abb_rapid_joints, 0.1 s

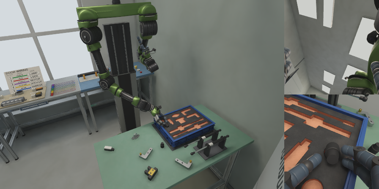R joints -48 3 66 57 -25 34, 454 184 90, 77 35 -53, 53 -82 22, 32, tips 0 -25 146, 12 24 146, -12 24 147. L joints -3 -49 141 158 -105 2, 182 127 673, 37 -37 85, -93 -9 37, 126, tips 0 75 145, 12 -74 147, -12 -74 147. Torso joints 816. Base. Camera 1306 -244 930, -82 25 -51, 33 94 -7
T_ROB_R: MoveAbsJ [-48.2,2.5,65.9,56.6,-24.6,34.2], vmax, fine, tool0;
T_ROB_R: g_MoveTo 31.7;
T_ROB_R: Set_thumb [0.0,-25.0,145.5];
T_ROB_R: Set_index [11.5,23.6,146.3];
T_ROB_R: Set_middle [-11.5,24.0,146.8];
T_ROB_L: MoveAbsJ [-3.1,-49.3,141.0,158.2,-105.2,1.5], vmax, fine, tool0;
T_ROB_L: g_MoveTo 126.1;
T_ROB_L: Set_thumb [0.0,75.2,145.4];
T_ROB_L: Set_index [11.5,-74.1,146.5];
T_ROB_L: Set_middle [-11.5,-74.1,146.5];
Set_torso [816.0];
Set_base [0.0,0.0,0.0];

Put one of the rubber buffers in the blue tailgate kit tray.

T_ROB_R: MoveAbsJ [-48.2,2.6,65.7,56.9,-24.4,33.7], vmax, fine, tool0;
T_ROB_R: g_MoveTo 27.3;
T_ROB_R: Set_thumb [0.0,-21.0,145.5];
T_ROB_R: Set_index [11.5,20.6,146.3];
T_ROB_R: Set_middle [-11.5,20.0,146.8];
